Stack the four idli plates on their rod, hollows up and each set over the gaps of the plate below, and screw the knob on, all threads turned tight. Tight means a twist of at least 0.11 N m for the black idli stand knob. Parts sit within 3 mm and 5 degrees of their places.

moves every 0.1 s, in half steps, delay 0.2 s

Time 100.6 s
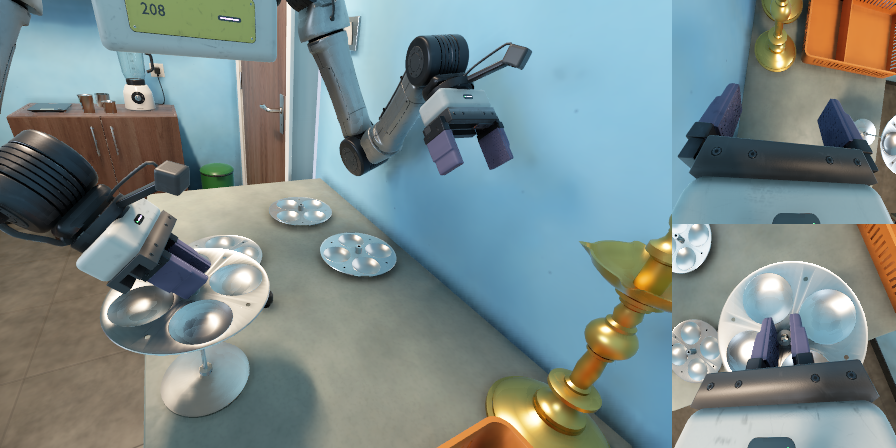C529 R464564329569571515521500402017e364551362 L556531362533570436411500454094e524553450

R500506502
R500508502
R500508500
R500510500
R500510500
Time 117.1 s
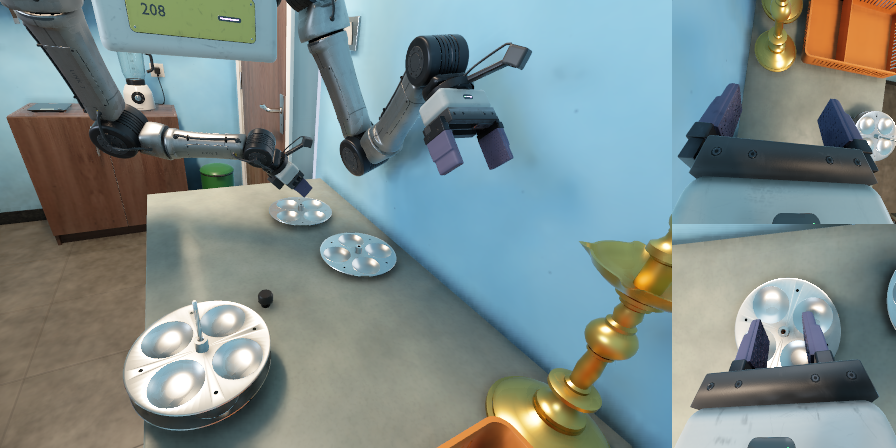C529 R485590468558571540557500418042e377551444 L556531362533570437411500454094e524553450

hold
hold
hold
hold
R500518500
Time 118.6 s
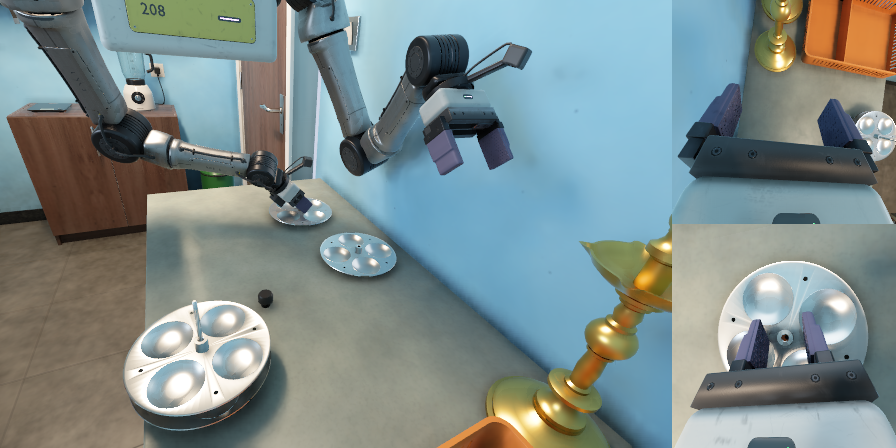C529 R486603469558571540557500418042e380553440 L556531362533570436411500454094e524553450

R500500500500500500460
R500500500
R500500500500500500460
hold
hold
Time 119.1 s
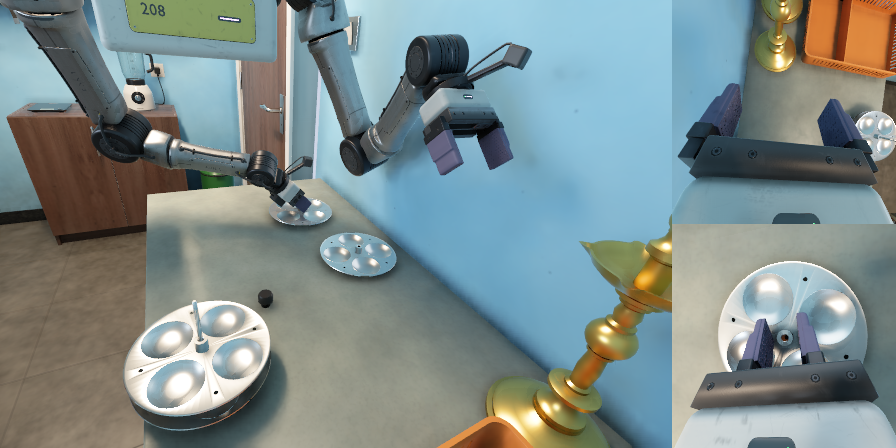C529 R486603469558571540557500418027e380553440 L556531362533570436411500454094e524553450

hold
hold
hold
R500478500
R499452496500502500500
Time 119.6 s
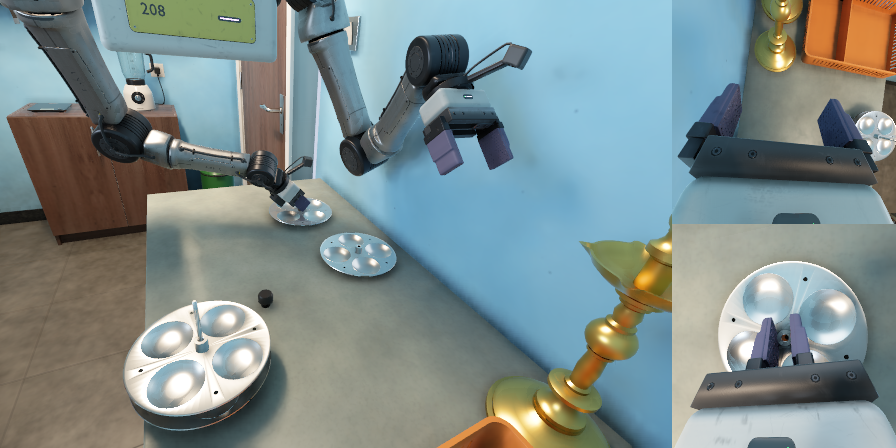C529 R486603469558571540557500418017e380553440 L556531362533570436411500454094e524553450

R497430481500504500500e483492515
R495420460500506500500e481496507
R491432435500508500500e481504491
R489450415500508500500
R487466402500508500500
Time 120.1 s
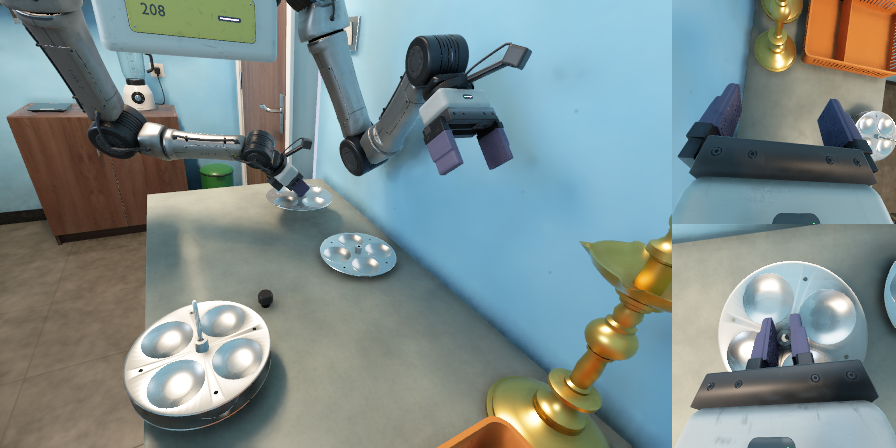C529 R485587463559571538554500416017e376552443 L556531362533570436411500454094e524553450

R485472400500508498500
R485474400500508498500e488518453
R485474400500508500500e493518450
R486476398500508500500e495516450
R485476400500508500500e497514451
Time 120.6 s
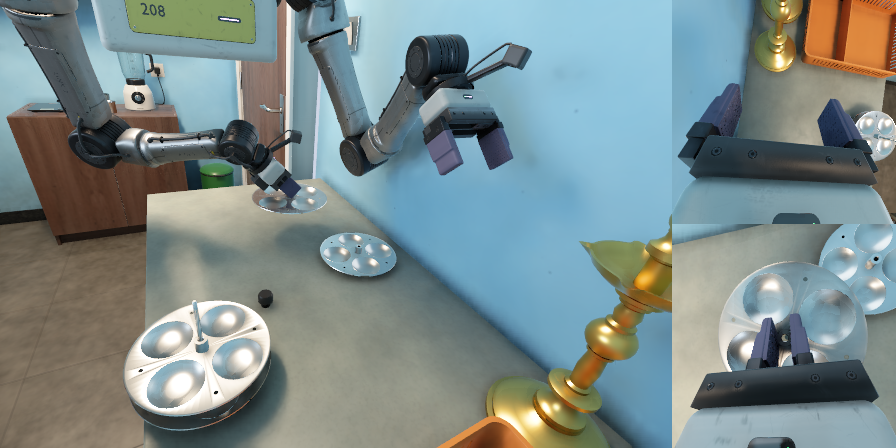C529 R480578436562571534548500412017e372555434 L555531362533570436411500454094e524553450

R485474400500508500500e499512449
R485474400500508500500e501512447
R486476398500508500500e502512445
R486474398498508500500e504510444
R483474400498508500500e504506442
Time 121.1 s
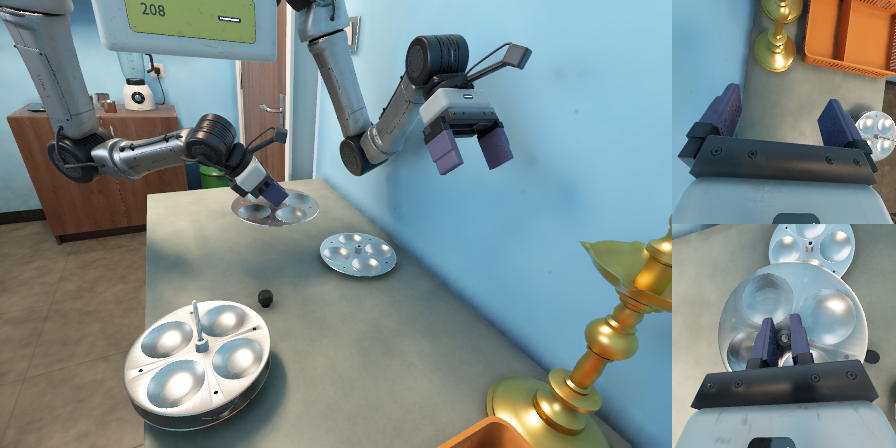C529 R476572408565570530541500409017e371559419 L556531362533570436411500454094e524553450

R485474400500508500500e505506440
R485476400500508500500
R486476398500508500500
R483478400500508500500
R484482398500508500500
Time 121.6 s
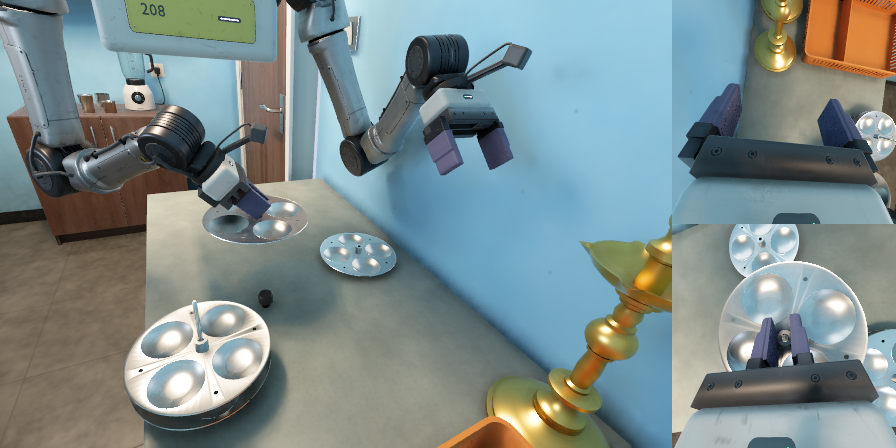C529 R472565380567570524534500406017e372561403 L556531362533570436411500454094e524553450

R484488398500508500500
R484492396500508500500
R484496396498508500500
R484500398498508502500
R485502402500508502500
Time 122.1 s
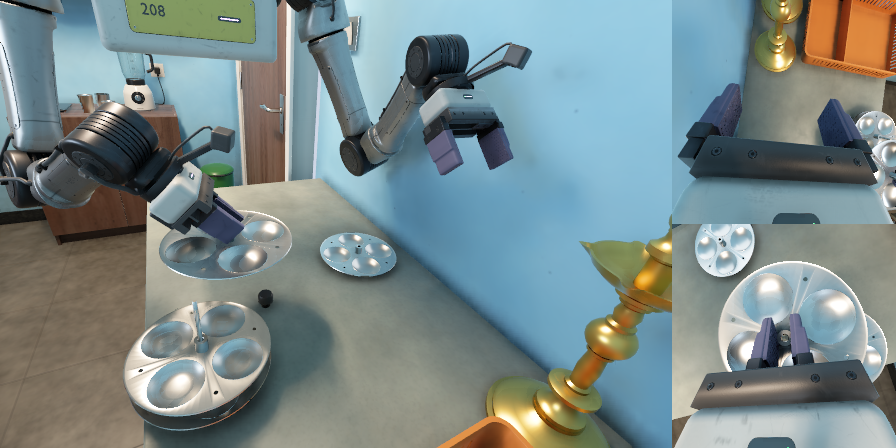C529 R468561352568570520527500404017e374560387 L556531362533570436411500454094e524553450

R486504410500506500500e499486447
R489512435500504500500e494490464
R494520464500504500500
R498514487
hold
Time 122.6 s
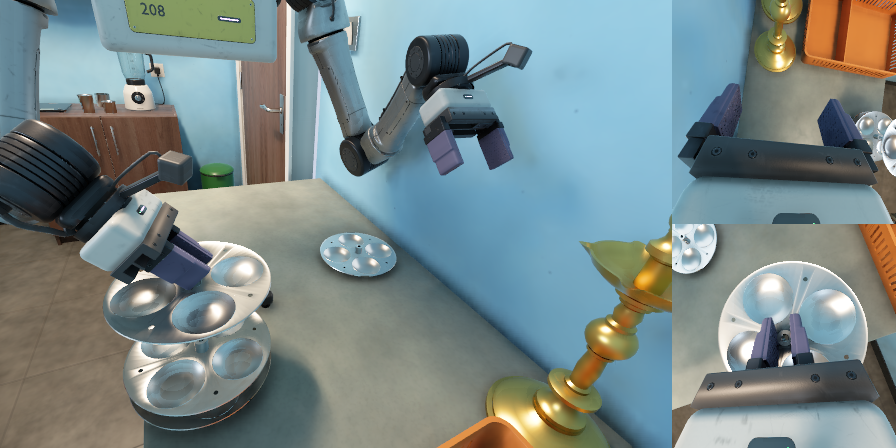C529 R464563329569571516522500403017e374557373 L555531362533570436411500454094e524553450

hold
R500500500
R500504500
R500506500
R500508500
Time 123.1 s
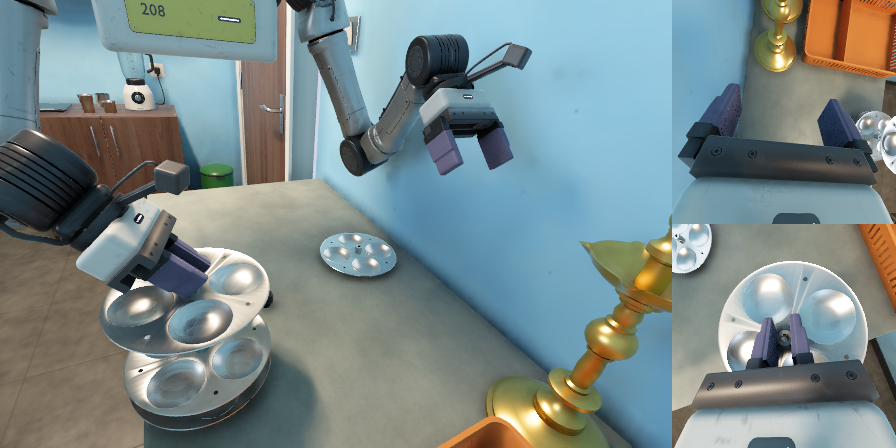C529 R464564329569571515521500402017e374557373 L556531362533570436411500454094e524553450

R500508500
R500508500
R500508500
R500510500
R500510500
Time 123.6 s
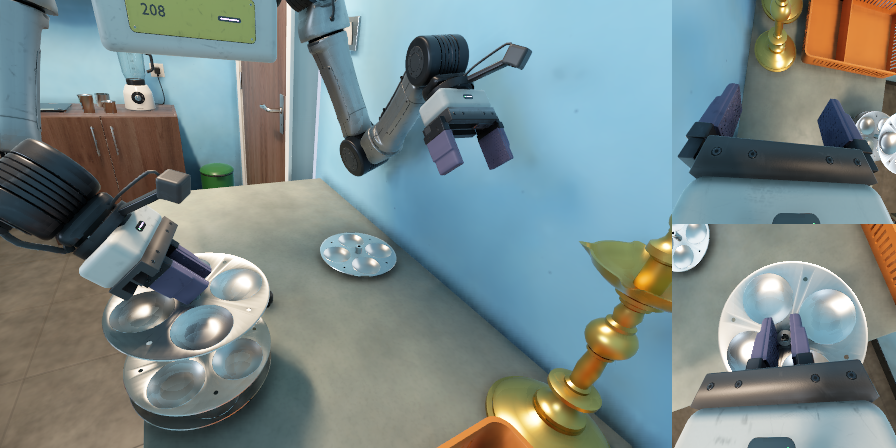C529 R464567329569571516521500402017e374557373 L556531362533570436411500454094e524553450

R500510500
R500508500
R500508500
R500508500
hold
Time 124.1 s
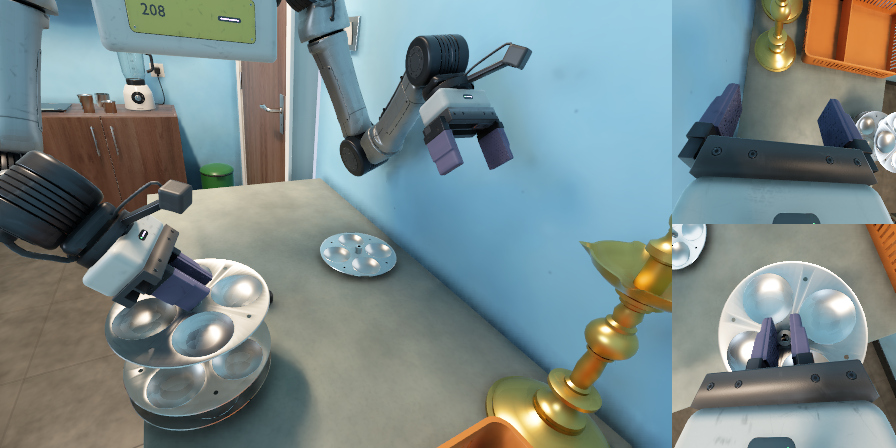C529 R464569329569571516522500402017e373557374 L556531362533570436411500454094e524553450

R500502500
hold
hold
R500516500
R500536500
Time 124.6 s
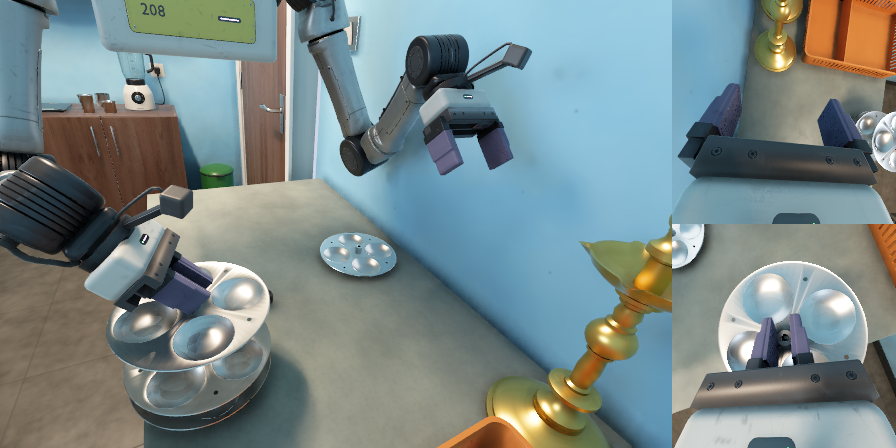C529 R464571329569571516522500402017e373558375 L556531362533570436411500454094e524553450

R500546500
R500546500
R500536500
R500524500498500500525
hold
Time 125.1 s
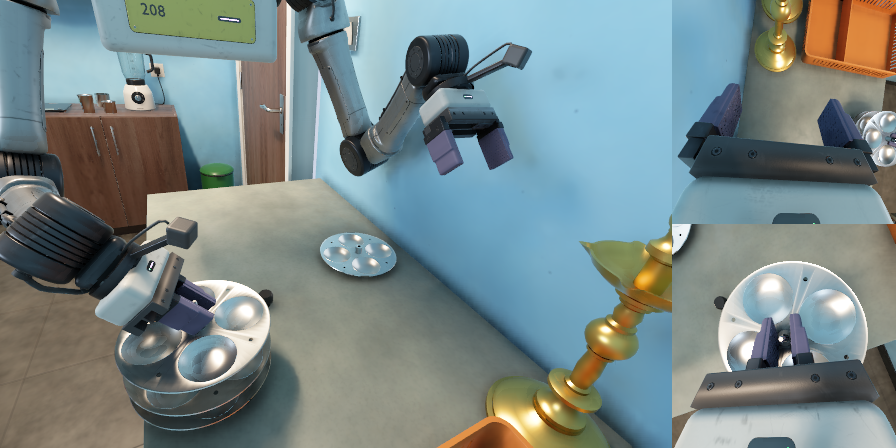C529 R464582329569571516522501402017e373558377 L556531362533570436411500454094e524553450

R498502500500500500500
hold
hold
R500500500
hold
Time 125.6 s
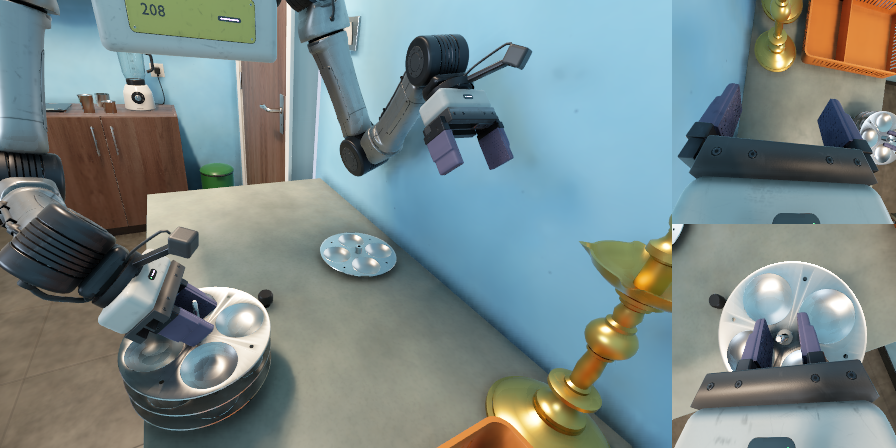C529 R464583329569571515522500402037e373558378 L556531362533570436411500454094e524553450

hold
hold
hold
Re487494483
Re466484461
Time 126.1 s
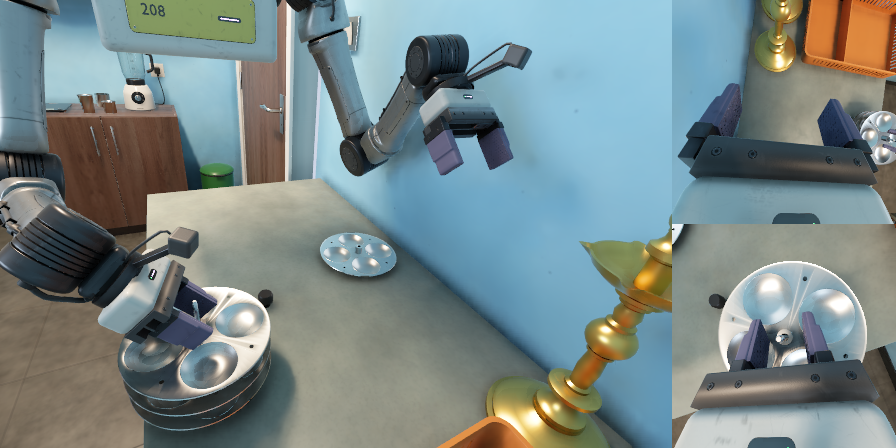C529 R464583329569571515522500402042e373558378 L556531362533570436411500454094e524553450

R498500498e455476445
Re456472441
R500500500e460470442
Re464466441
Re468464441
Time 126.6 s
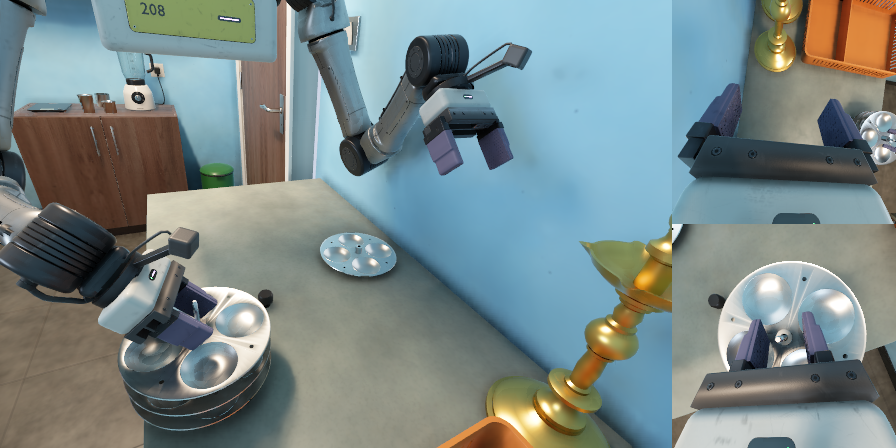C529 R464583329569571515522500402042e365554367 L556531362533570436411500454094e524553450

Re474462443
Re478460443
Re482458444
R498498500e485458449
R481494495e474462465
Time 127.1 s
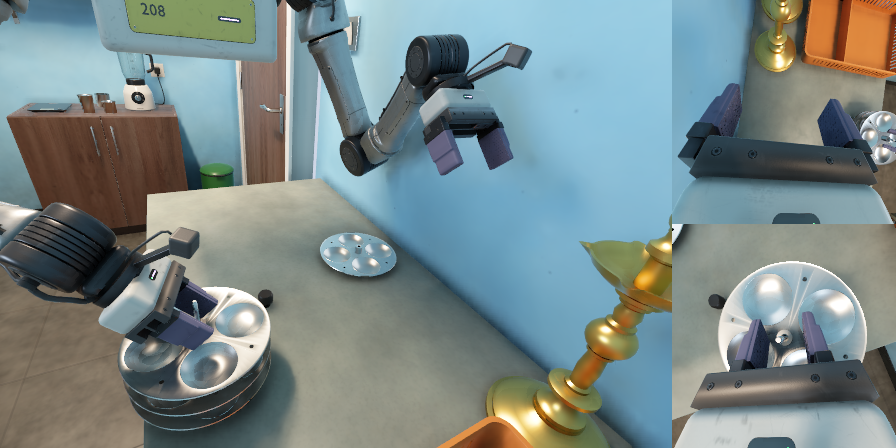C529 R464583329569571515521500402042e357544351 L556531362533570436411500454094e524553450

R455486490
R429480487
R413474485
R435474503500496500500
R472478530500490500500
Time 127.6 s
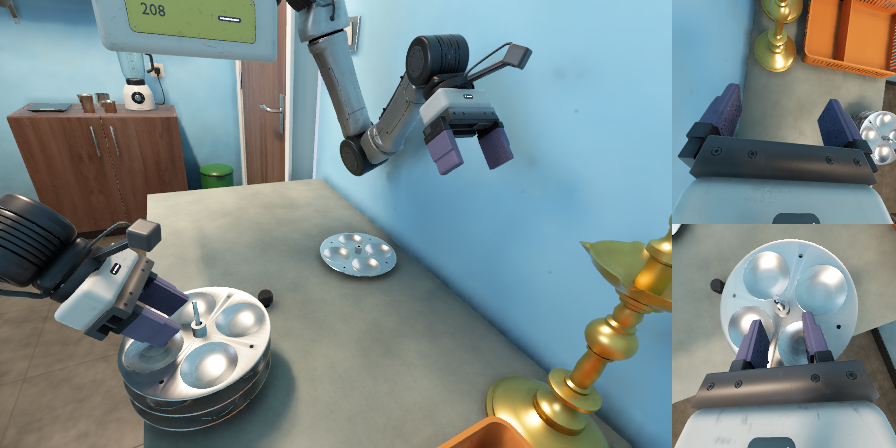C529 R453580326569571515522500402042e346534344 L556531362533570436411500454094e524553450

R522488559500488500500
R556496573500488500500
R572500576500488500500
R574500576500488500500e562536503
R572504576500488500500
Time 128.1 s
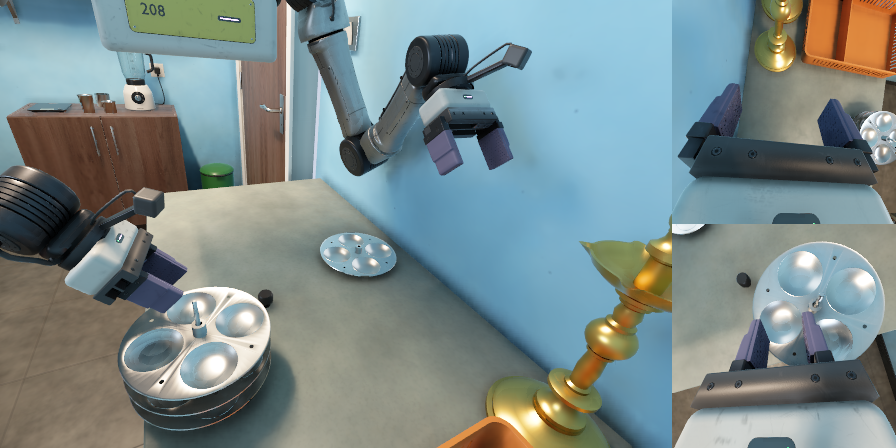C529 R454576339567571521530500405042e342533345 L556531362533570437411500454094e524553450

R572506576500488500500
R572508578500488500500
R572510578500488500500
R570510575500488500500e576528520
R570510573500488500500e578522520
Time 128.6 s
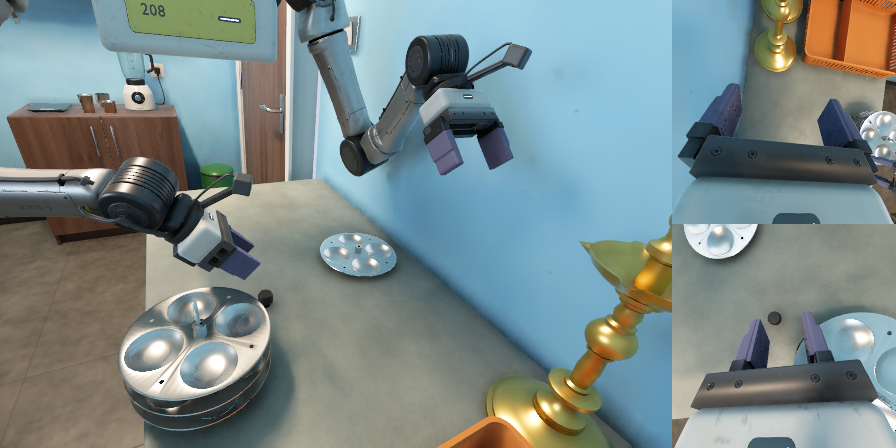C529 R476578362564571529542500409042e365545350 L556531362533570437411500454094e524553450

R570510573500488500500e579522524
R572510576500488500500e578520528
R572510576500488500500e580516532
R570510575500490500500e579510534
R570512575500490500500e579506534
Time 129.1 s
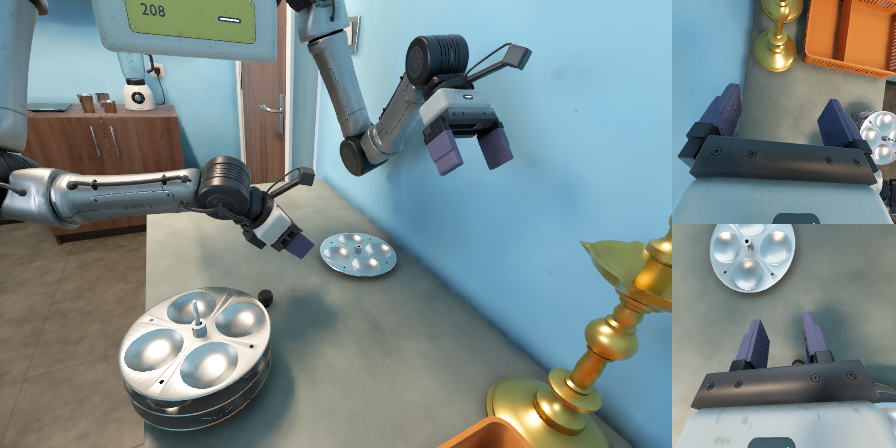C529 R494580381561571536551500414042e382550356 L556531362533570437411500454094e524553450

R570510575500488500500
R570510575500488500500
R570514575500488500500
R566522575500488500500e578490542
R561528570500490500500e572486541
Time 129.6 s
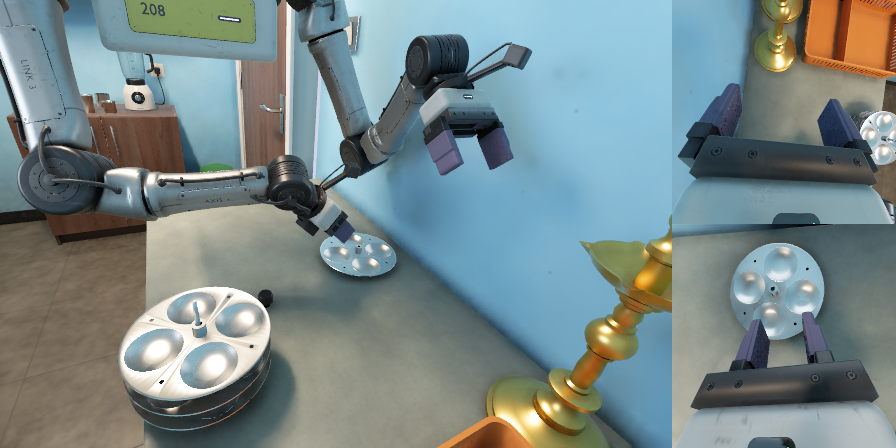C529 R513583401556571542560500420042e404552366 L556531362533570437411500454094e524553450

R547528555500492500500e558484529
R530526540500494500500e543484512
R515518519e524488500
hold
hold
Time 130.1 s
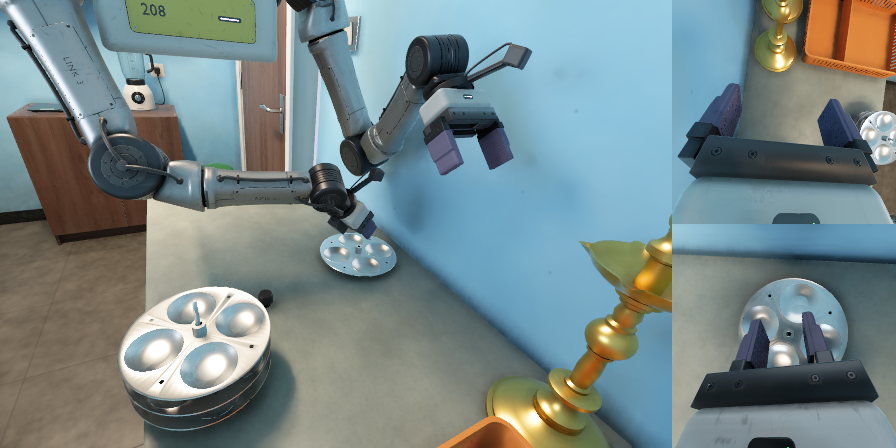C529 R526591417553571547567500425042e423547375 L556531362533570437411500454094e524553450

R498500500
hold
Re505492485
R500500500e512480468
Re518474458
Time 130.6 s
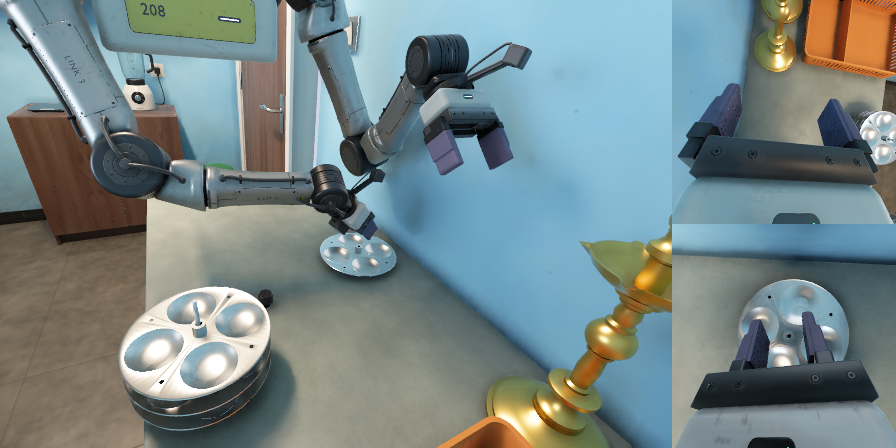C529 R526591417553571547567500425042e424547374 L556531362533570436411500454094e524553450

Re520472459
R500506500e517476471
R500522500e509490494
R500538502e506502511
R499546504e505506519
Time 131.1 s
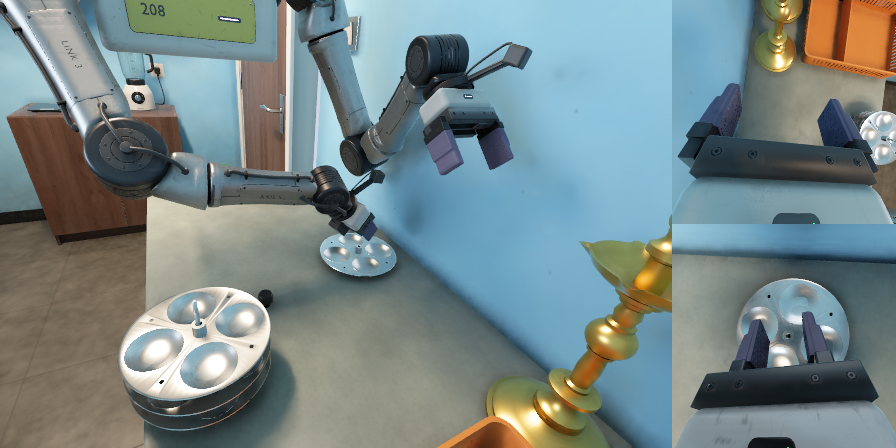C529 R526593417553571547566500425042e428541366 L556530362533570436411500454094e524553450

R500542500e504506521
R500534498e503504517
R500524500
hold
hold
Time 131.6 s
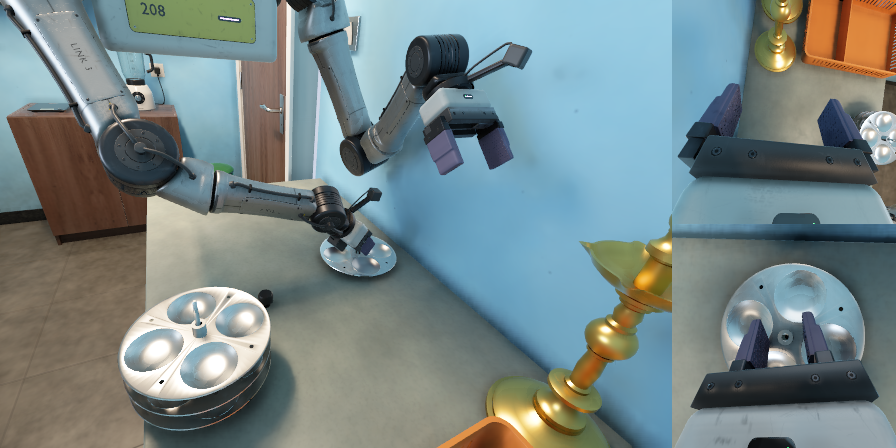C529 R526603417553571547567500425042e429542370 L556531362533570436411500454094e524553450

R500500498500500500460
R500500498500500500460
R500500500500500500460
hold
R500500500500500500464
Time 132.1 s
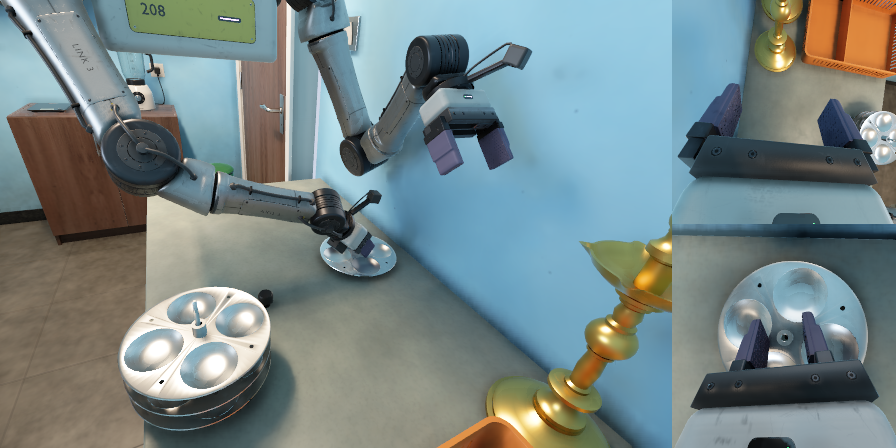C529 R526603417553571547567500425041e429542371 L556531362533570436411500454094e524553450

hold
hold
hold
hold
hold
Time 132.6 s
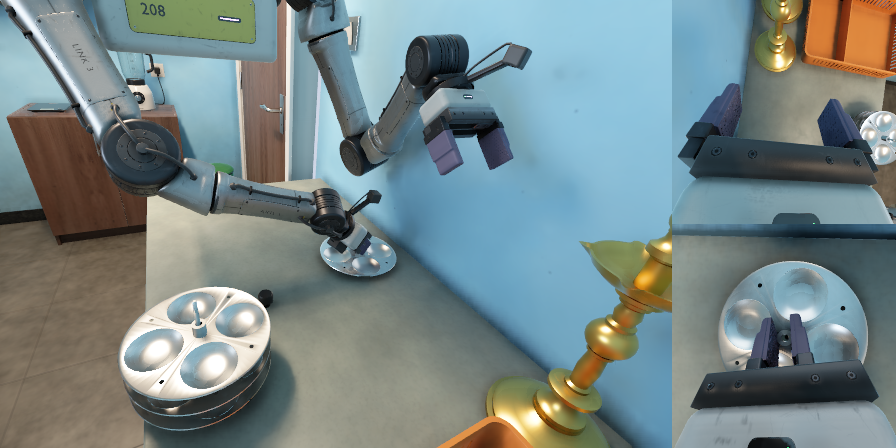C529 R526603417553571547567500425018e429542371 L556531362533570436411500454094e524553450

R498476500
R497450495500502500500
R491428484500508500500
R479416470502512498500e449520479
R464426449502512498500e426538495
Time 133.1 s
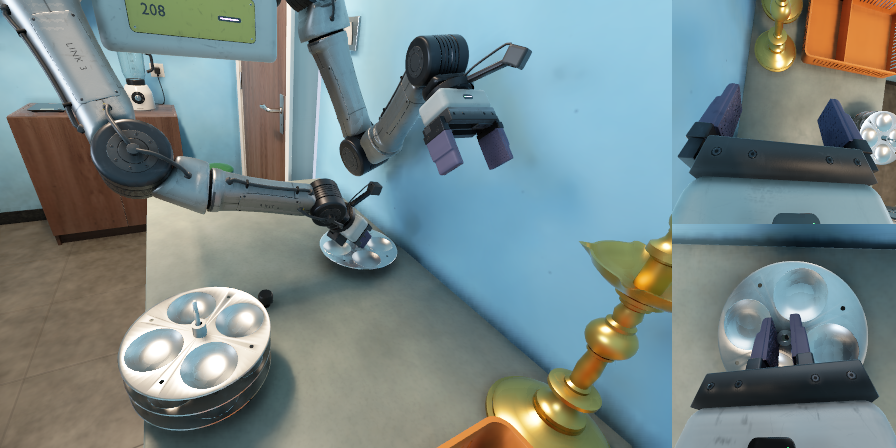C529 R526596416553571546565500424017e428542368 L556531362533570436411500454094e524553450

R451442432500512500500e418542504
R445454421500512500500e417540512
R443462419500514500500e422528504
R443466419500514500500
R443464419500512500500
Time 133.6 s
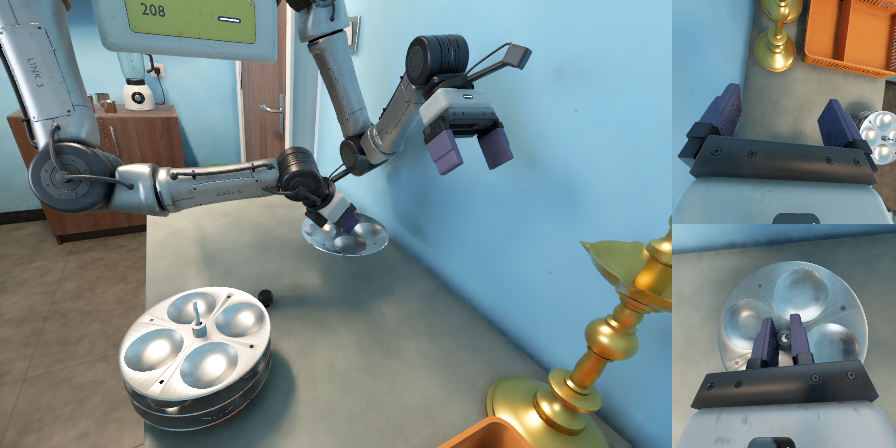C529 R512578397559571539555500416017e405551366 L556531362533570436411500454094e524553450

R442464417500512500500e436506485
R443464419500512500500e437504491
R443466421502514500500e439494477
R443466419500514500500e439486465
R442468415500512500500
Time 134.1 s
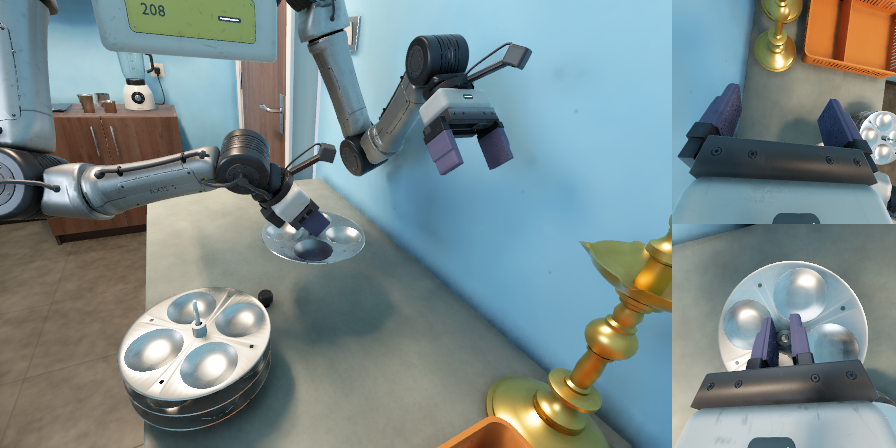C529 R498569377563571532545500411017e390552361 L556531362533570436411500454094e524553450

R440474416500512500500
R440482416500512500500
R438488414500512500500
R438494412500512500500
R440498414500514500500e437472477
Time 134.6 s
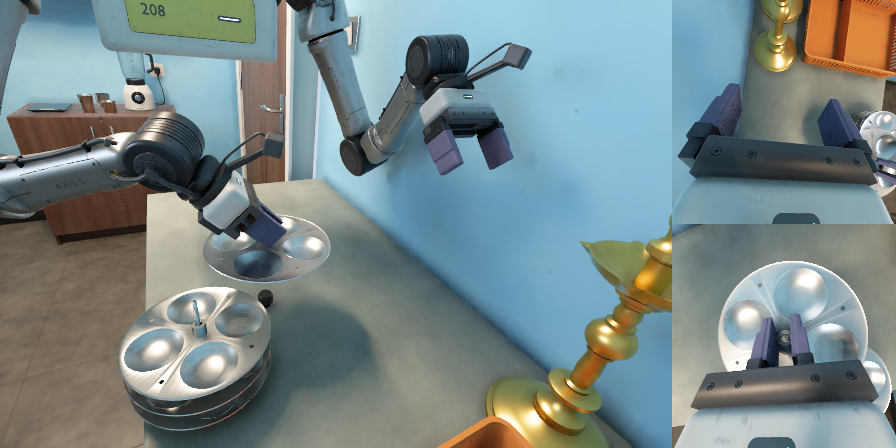C529 R482562354566571524534500406017e373547352 L556531362533570436411500454094e524553450

R441500418500514500500
R447504423500512500500
R461514444500508500500
R479520468
R492516488
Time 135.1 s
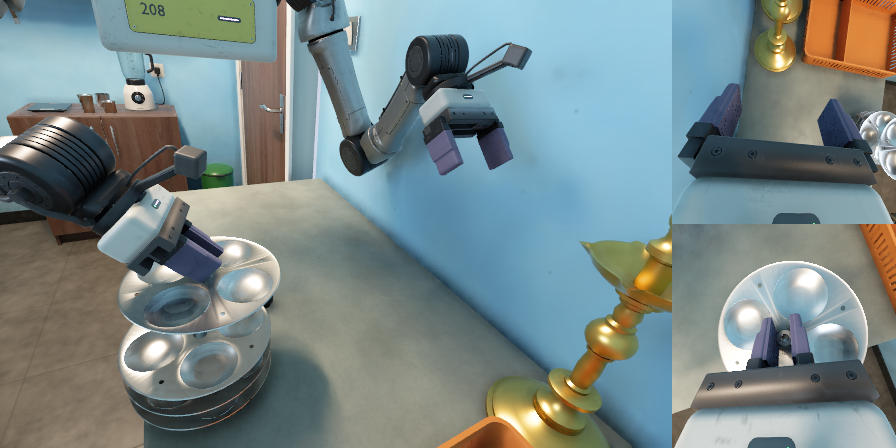C529 R466562331569571516522500403017e357540347 L555531362533570436411500454094e524553450

hold
hold
R500498498
hold
R500500500
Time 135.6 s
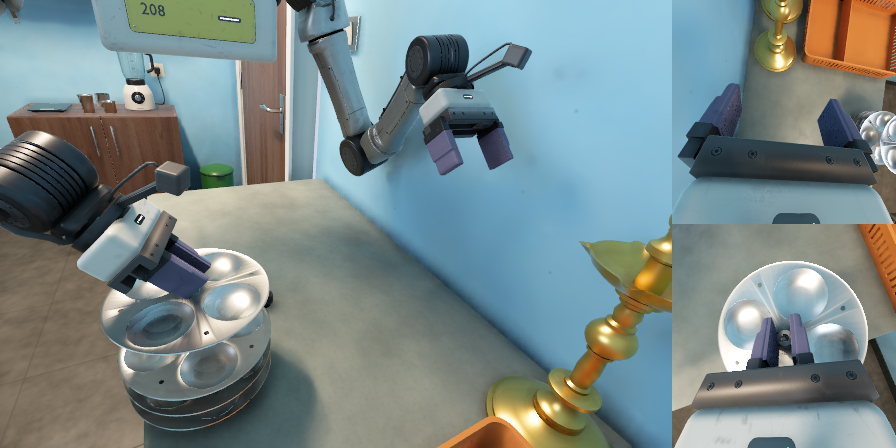C529 R464564329569571515522500402017e355540347 L556531362533570436411500454094e524553450

R500504500
R502506500
R502508500
R500508500
R498510500
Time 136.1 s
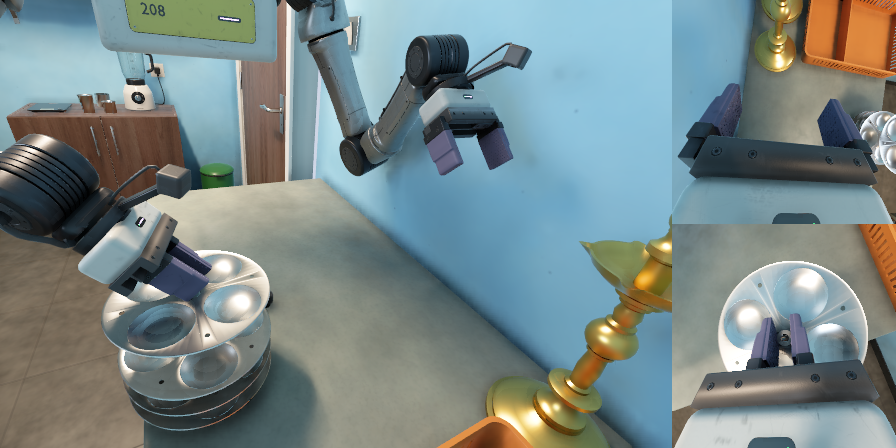C529 R464566329569571515522500402017e355540347 L556531362533570436411500454094e524553450

R500510500
R500510500
R500510500
R498510500
R500508500
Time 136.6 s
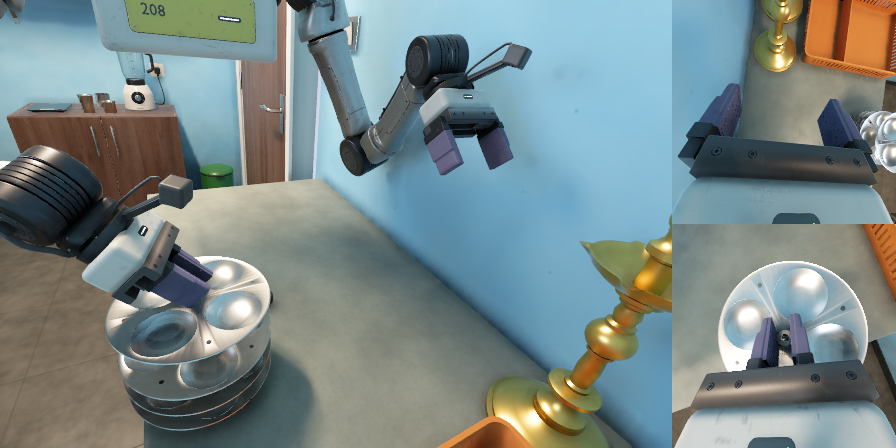C529 R464568329569571515522500402017e355541348 L556531362533570436411500454094e524553450

R500508500
hold
R500502500
hold
hold
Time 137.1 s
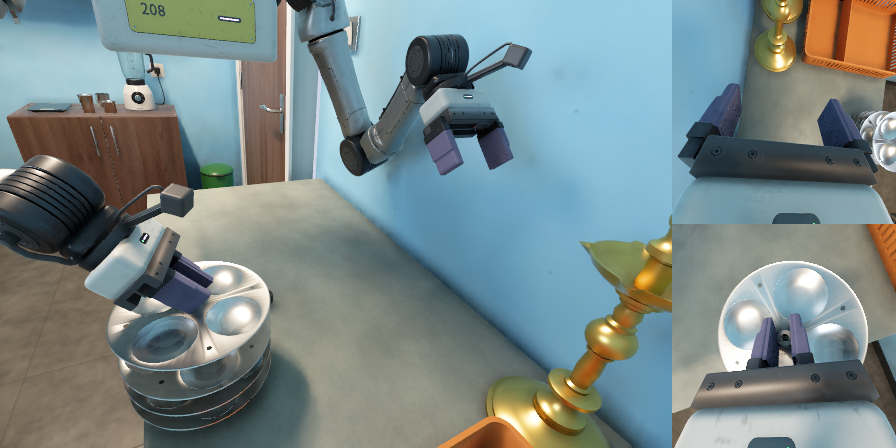C529 R464570329569571515522500402017e355541348 L556531362533570436411500454094e524553450

R500512500
R500524500
R500524500
R500518500500500500525
hold
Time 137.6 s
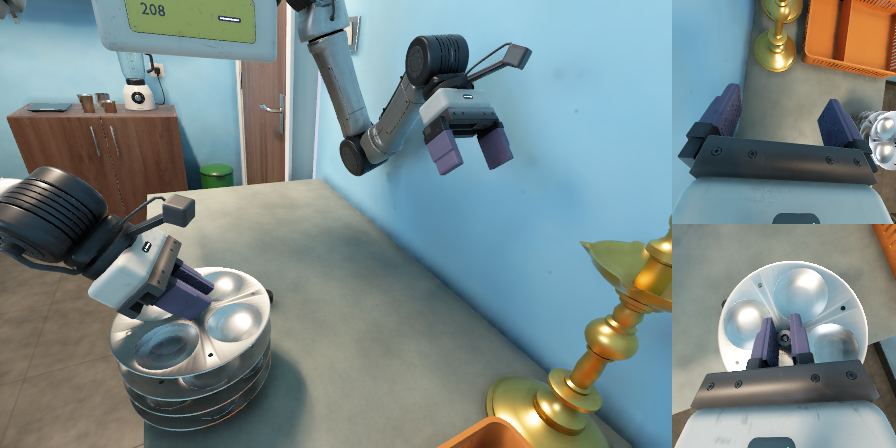C529 R464574329569571515522500402017e356542349 L556531362533570436411500454094e524553450

hold
hold
hold
hold
hold
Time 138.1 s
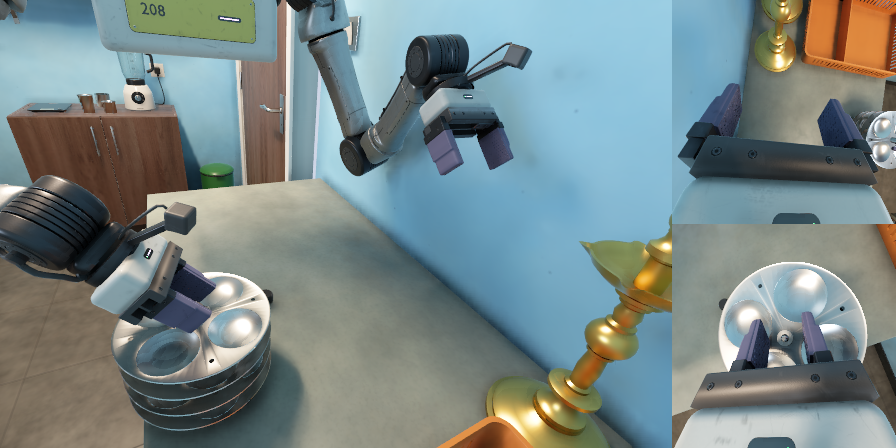C529 R464575329569571515522500402042e356543350 L556531362533570436411500454094e524553450

hold
R488478498500500500510
R480454500498498500500
R485452516481482505500
R500466533464464510500
